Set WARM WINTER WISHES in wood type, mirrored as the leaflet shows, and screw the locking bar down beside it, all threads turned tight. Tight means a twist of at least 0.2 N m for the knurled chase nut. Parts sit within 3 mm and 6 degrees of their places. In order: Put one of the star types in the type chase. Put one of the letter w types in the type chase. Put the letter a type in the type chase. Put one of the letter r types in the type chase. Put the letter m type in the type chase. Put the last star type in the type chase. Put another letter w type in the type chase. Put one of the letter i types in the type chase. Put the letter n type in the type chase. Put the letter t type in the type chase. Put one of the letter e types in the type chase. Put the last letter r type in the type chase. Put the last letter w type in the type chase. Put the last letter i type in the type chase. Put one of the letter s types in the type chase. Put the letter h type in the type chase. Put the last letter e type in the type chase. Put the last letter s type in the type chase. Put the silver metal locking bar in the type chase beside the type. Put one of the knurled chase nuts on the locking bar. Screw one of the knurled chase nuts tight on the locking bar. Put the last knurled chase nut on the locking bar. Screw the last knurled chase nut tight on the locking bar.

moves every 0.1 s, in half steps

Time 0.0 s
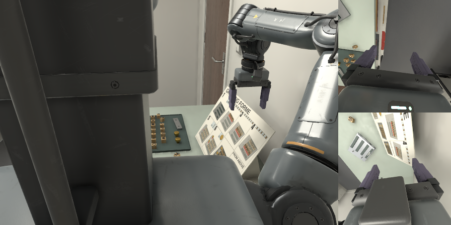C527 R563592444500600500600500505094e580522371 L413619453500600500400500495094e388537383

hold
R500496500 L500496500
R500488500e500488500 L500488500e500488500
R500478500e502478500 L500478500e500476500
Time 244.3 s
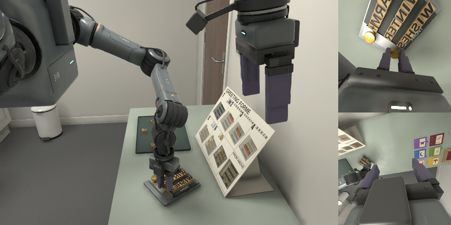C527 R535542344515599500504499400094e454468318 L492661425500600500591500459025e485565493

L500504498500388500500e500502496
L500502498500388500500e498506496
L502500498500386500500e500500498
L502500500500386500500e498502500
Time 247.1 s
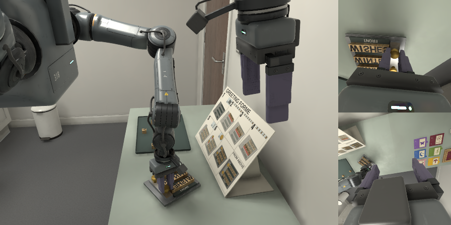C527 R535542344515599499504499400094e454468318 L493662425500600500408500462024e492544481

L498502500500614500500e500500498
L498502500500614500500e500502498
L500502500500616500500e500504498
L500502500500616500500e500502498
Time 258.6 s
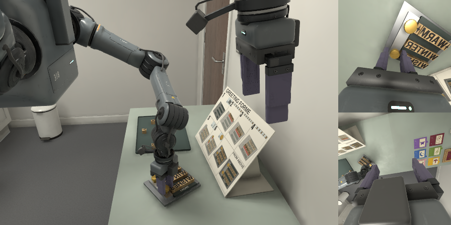C527 R535542344515599499504499400094e454468318 L493662424501600500554500584033e483568493

L498502500498394500467
L500500502500428500500
L500500500500468500500
L502500498500490500500
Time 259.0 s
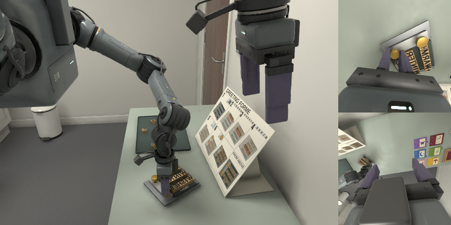C527 R535542344515599499504499400094e454468318 L492662425500600500501500600025e481572493

L500500500500506500500
L500500500500550500500
L500500498500594500500e518470495
L500500498500612500500
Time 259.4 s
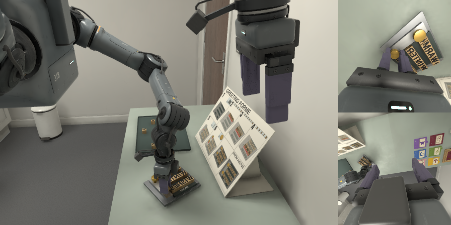C527 R535542344515599499504499400094e454468318 L492662425500600500537500593024e482569493

L500500498500616500500
L500500498500616500500
L500500498500616500500e519462487
L500500498500616500500
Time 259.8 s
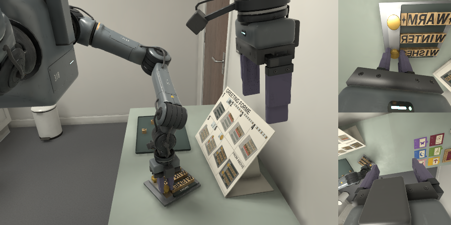C527 R535542344515599500504499400094e454468318 L492662425500600500596500529024e486562491

L500500498500616500500
L500500498500616500500e515460481
L498500498500616500500
L498500498500616500500
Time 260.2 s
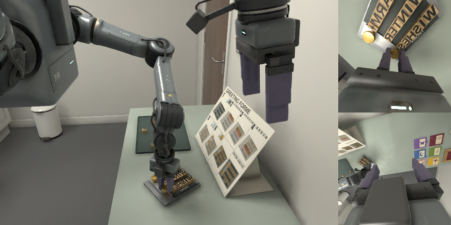C527 R535542344515599499504499400094e454468318 L493662425500600500588500453024e490553487

L498500498500616500500e511462477
L498500498500616500500
L498500498500616500500e508456467
L498500500500616500500e505472478
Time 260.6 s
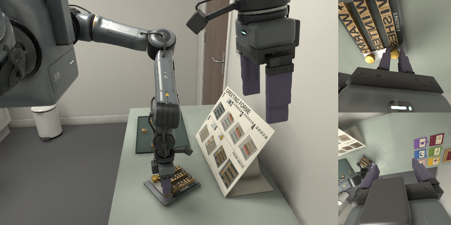C527 R535542344515599499504499400094e454468318 L493662425500600500508500400024e492544481

L498500500500616500500e501488490
L498500500500616500500e501492492
L498500500500616500500e500500498
L498500500500616500500e500504502
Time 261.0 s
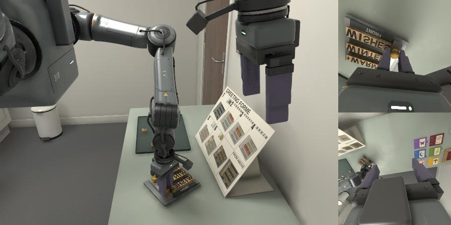C527 R535542344515599499504499400094e454468318 L493662425500600500427500432024e492542480

L498500500500616500500e500504502
L498500500500616500500e500500498
L498500500500616500500e500498496
L498500500500616500500e500500498
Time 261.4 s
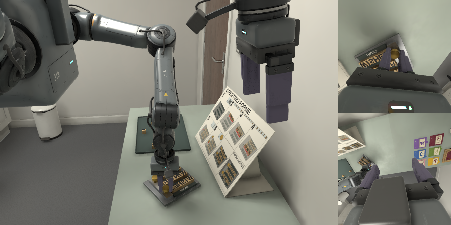C527 R535542344515599499504499400094e454468318 L492662424500600500401500514024e492542479

L500500500500616500500e500500500
L500500500500616500500
L500500500500616500500
L500500500500616500500
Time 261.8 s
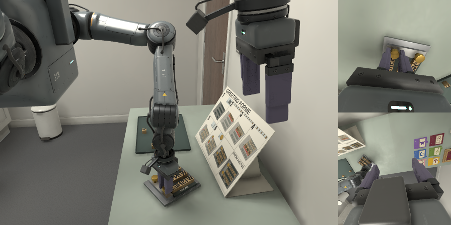C527 R535542344515599499504499400094e454468318 L492662425500600500449500586024e492538476

L500500500500606498500
L500500500500566498500
hold
L500500500500502500500
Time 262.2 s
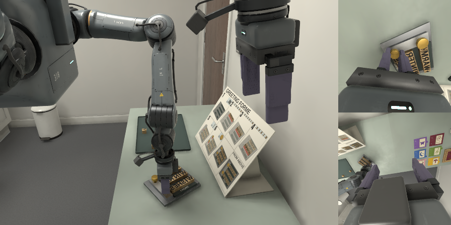C527 R535542344515599499504499400094e454468318 L492662425500600500499500600024e492533471

hold
L500500500500500500510
L500500500500500500509
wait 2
L500500500500492500500e501510510
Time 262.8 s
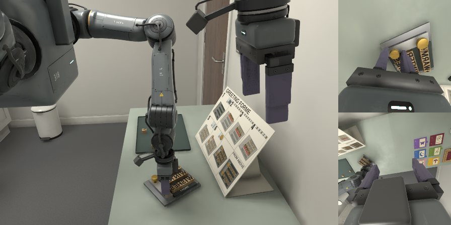C527 R535542344515599499504499400094e454468318 L492662425500600500499500600034e492533471

L500500500500452500500e502536536
L500500500500408500500
L498502502500390500500
L502500498500388500500
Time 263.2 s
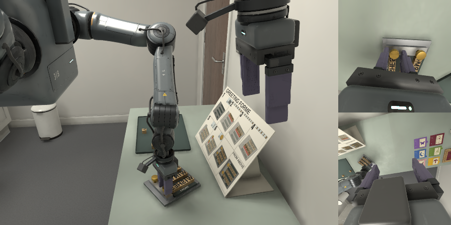C527 R535542344515599500504499400094e454467318 L492662425500600500453500588033e492542479

L502500500500386500500
L500500500500386500500
L498500500500386500500
L500500500500386500500
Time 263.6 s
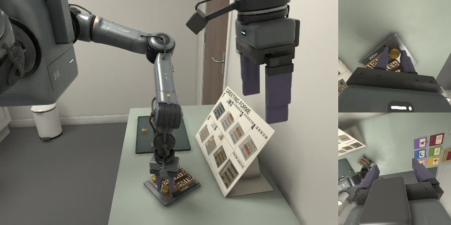C527 R535542344515599500504499400094e454467318 L492662425500600500400500509033e490551485

L500502500500386500500
L500502500500388500500
L500500500500388500500e493528512
L500500500500386500500
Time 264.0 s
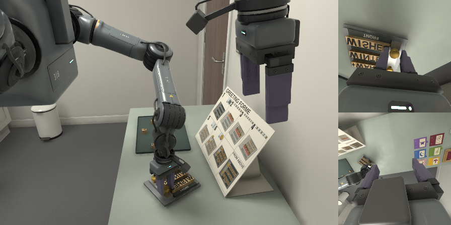C527 R535542344515599499504499400094e454468318 L492662425500600500429500429033e488559490

L500500500500386500500
L500500500500386500500
L500500498500386500500
L500500500502386500500e488522503
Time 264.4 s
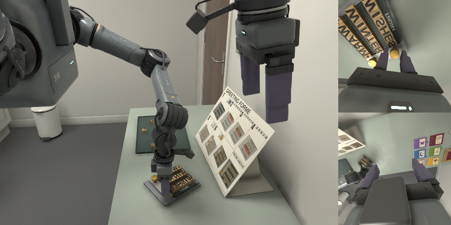C527 R535542344515599499504499400094e454468318 L492662425500600499509499400033e484566493

L500500500502386500500e498502498
L500500498500388500500e498502500
L500500500500388500500e498502500
L500500500500386500500e502496500
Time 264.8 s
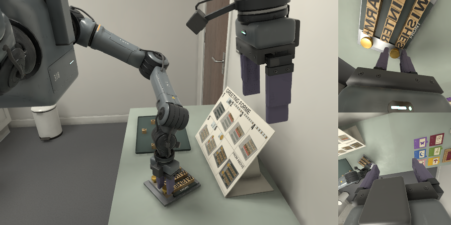C527 R535542344515599499504499400094e454468318 L492662425500600500582500443033e483567493

L502500500500386500500e500500500
L500500500500386500500e500500500
L498500500500386500500e502498500
L500500500500386500500e500500500
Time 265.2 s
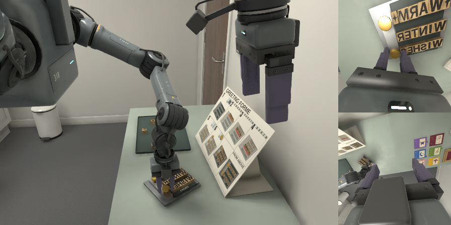C527 R535542344515599499504499400094e454468318 L492662425500600500596500527033e484567492

L500500500500386500500e502498498
L500500500500388500500
L500500500500386500500e486522505
L500500500500392500467
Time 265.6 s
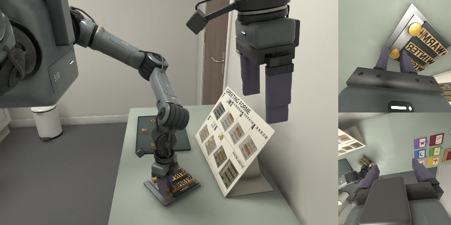C527 R535542344515599499504499400094e454468318 L492662425500600500540500592033e482570493

L500500500500430500500
L498502500500468500500
hold
L500500498500506500500
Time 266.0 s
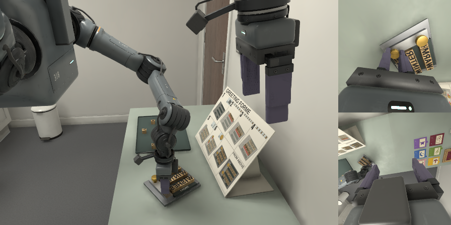C527 R535542344515599499504499400094e454468318 L492662425500600500507500600024e481572493

L500500498500548500500
L500500498500592500500e526456492
L500500498500610500500e533442488
L500500498500612500500
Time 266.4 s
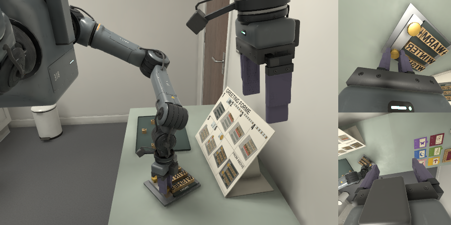C527 R535542344515599500504499400094e454468318 L492662425500600500561500579024e485565492

L500500498500614500500
L500500498500614500500
L500500498500612500500
L500500498500612500500
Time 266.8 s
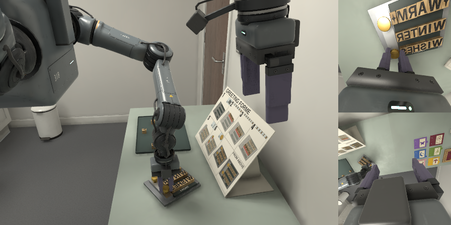C527 R535542344515599499504499400094e454468318 L492662425500600500600500504024e488558489

L500500498500614500500
L498500498500614500500
L498500498500612500500e512458473
L498500498500614500500
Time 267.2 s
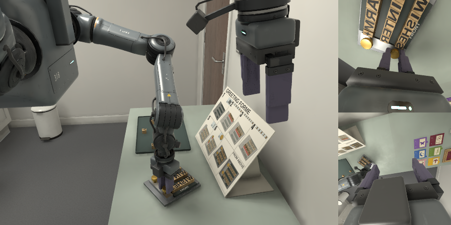C527 R535542344515599499504499400094e454468318 L493662425500600500567500426024e491550485

L498500498500612500500
L498500498500612500500e501490492
L498500500500614500500e498508506
L498500500500614500500e500500498
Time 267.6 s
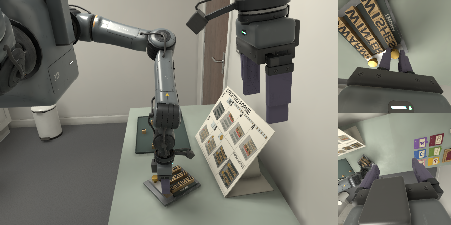C527 R535542344515599499504499400094e454468318 L493662425500600500487500401024e492546482

L498500500500612500500e502494496
L498500500500612500500e500502500
L498500500500614500500e498508504
L498500500502614500500e498506502
